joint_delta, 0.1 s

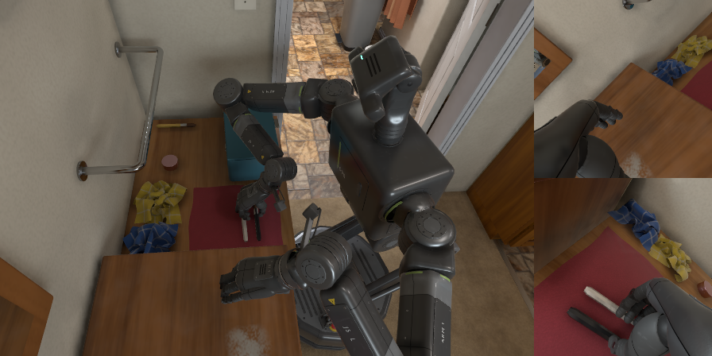R joints 82 38 -102 140 39 -99 115, 329 -113 48, -14 2 -99, 97 -19 -14, 25, tips 15 27 124, 21 67 125, 4 67 126, -13 68 122, -28 69 110. L joints 88 58 -45 127 83 -94 39, 420 202 316, 0 0 -100, -91 42 0, 96, tips 15 12 123, 21 -106 124, 4 -106 125, -13 -107 122, -28 -104 102. Torso joints 196. Base. Camera 503 442 1021, -21 -56 -80, -95 31 3

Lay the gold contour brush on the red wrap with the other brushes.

R512513506483512487527504t500498500i501502500m500502500r501502500l500502500 L498500499500499501500500 B500500500
